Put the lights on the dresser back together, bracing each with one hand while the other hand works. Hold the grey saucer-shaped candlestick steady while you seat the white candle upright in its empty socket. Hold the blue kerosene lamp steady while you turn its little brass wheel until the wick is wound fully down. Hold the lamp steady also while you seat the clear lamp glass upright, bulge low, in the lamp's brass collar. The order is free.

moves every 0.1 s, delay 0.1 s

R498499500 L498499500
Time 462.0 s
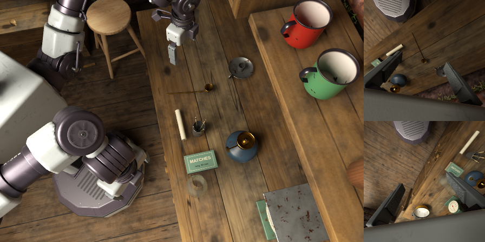C570 R466681277500600500554500584104e411610249 L497695384500600500553500585104e443610413

hold
L499499500499501500500
L499500500498504499500
L499501501497507499500
L499502501496509498500
L500502501494511497500
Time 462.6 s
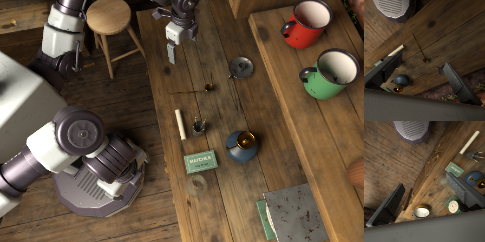C570 R466681277500600500554500584104e411610249 L498696385501600497559502581104e442611414

L500504501493514497500
L501504500492517496500
L502506498491520495500
L502506496490523493500e497524521
L503507494490525491500e497528523
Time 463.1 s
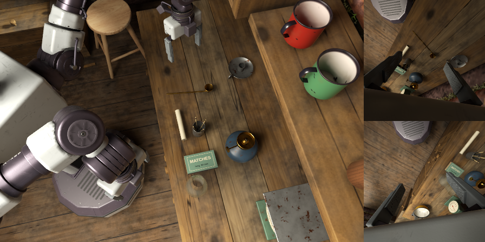C570 R466681277500600500554500584104e411610249 L499699385505598481581507558104e439618423

L504508492489527489500e498529522
L505509489489529488500e500530520
L505508484489530486500e502533518
L506507480489532483500e504535516
L507506476489534480500e506537514
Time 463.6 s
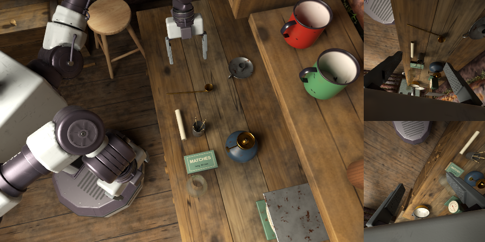C570 R466681277500600500554500584104e411610249 L502703379510590458599493509104e437634434

L508504472489534478500e509537511
L509502467489535475500e513537507
L508500465490535473500e516536503
L508497461491536471500e520536500
L507493458491535469500e521531496
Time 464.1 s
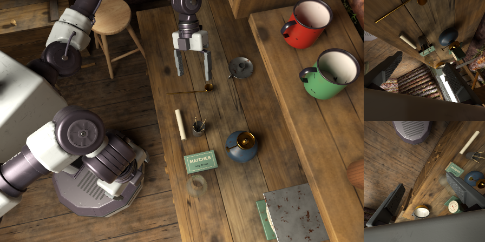C570 R466681277500600500554500584104e411610249 L507705363512575435574449455104e442653440

L506489455491534467500e522528494
L504486455491533466500e523524491
L503483455492531465500e525520487
L501481455493530464500e525516485
L499479455493529464500
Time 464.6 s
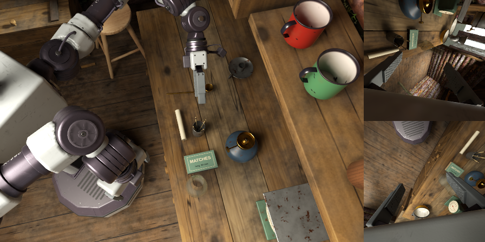C570 R466681277500600500554500584104e411610249 L511699339508558419497419442104e454667436

L497478456493527465500
L495476459494525466500e523505482
R498500500 L493476462494523466500e520500482
L492475463494522467500e519496482
L491478467495519470500e518496483
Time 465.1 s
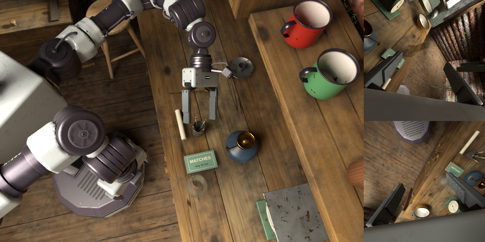C570 R466681277500600500554500584104e411610248 L510688317500546411427440468104e467671426

L491477469496518471500e518493483
L490480473496516474500e514491484
L490481477496514477500
L490485481497511481500
L492487484497509484500
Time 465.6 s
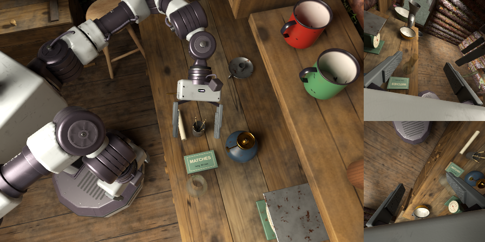C570 R466681277500600500554500584104e411610249 L507677303494542409402481497104e475667418

L493489487498508487500e507494491
L494491491499505491500e504493494
L496495495499503494500
L497497498
hold
